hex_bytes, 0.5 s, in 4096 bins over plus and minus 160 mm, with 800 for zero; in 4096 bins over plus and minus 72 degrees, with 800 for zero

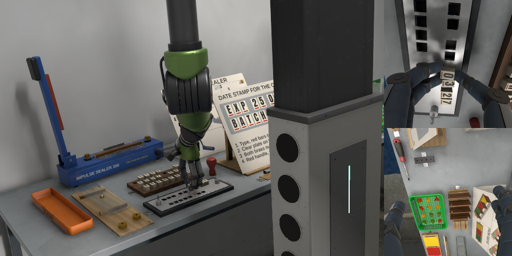R 461 243 1893, 0 100 0, -57 0 82, 126, tips 0 -75 146, 12 74 147, -12 74 147. L -55 576 1355, 0 100 0, -56 0 83, 15, tips 0 17 145, 12 -16 146, -12 -15 147. Base. Camera 605, -2 28 96, 100 9 0

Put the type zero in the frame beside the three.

8008008008008008000008008008008008008008008008008038067DC800800800D5E80083E8058007CA8038007BD805800800800
